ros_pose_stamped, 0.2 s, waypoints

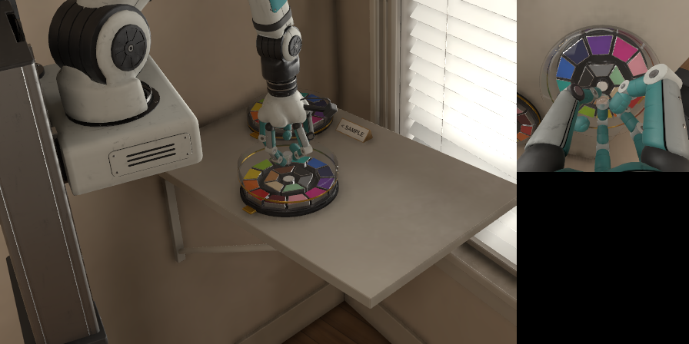R 424 215 83, 0 -1 -100, -99 13 0, 17, tips 0 -17 147, 26 -9 108, 9 13 147, -10 13 146, -25 -9 108. Base. Camera -103 -1139 956, 27 80 -53, 93 -37 -8
pose: {position: {x: 0.4242, y: 0.2149, z: 0.0831}, orientation: {x: 0.658, y: -0.753, z: 0.003, w: 0.003}}
gripper: {position: 0.0165}
thumb: {thumb_x: 0.0000, thumb_y: -0.0170, thumb_z: 0.1470}
index: {index_x: 0.0257, index_y: -0.0086, index_z: 0.1082}
middle: {middle_x: 0.0094, middle_y: 0.0127, middle_z: 0.1469}
ring: {ring_x: -0.0096, ring_y: 0.0127, ring_z: 0.1459}
little: {little_x: -0.0255, little_y: -0.0087, little_z: 0.1081}
base: {forward: 0.0000, left: 0.0000, turn_left: 0.000}

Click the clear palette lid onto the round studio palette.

pose: {position: {x: 0.4244, y: 0.2148, z: 0.0804}, orientation: {x: 0.658, y: -0.753, z: 0.006, w: 0.004}}
gripper: {position: 0.0018}
thumb: {thumb_x: 0.0000, thumb_y: -0.0126, thumb_z: 0.1450}
index: {index_x: 0.0260, index_y: -0.0088, index_z: 0.1089}
middle: {middle_x: 0.0059, middle_y: 0.0086, middle_z: 0.1445}
ring: {ring_x: -0.0058, ring_y: 0.0086, ring_z: 0.1429}
little: {little_x: -0.0257, little_y: -0.0084, little_z: 0.1088}
base: {forward: -0.0002, left: -0.0001, turn_left: 0.000}
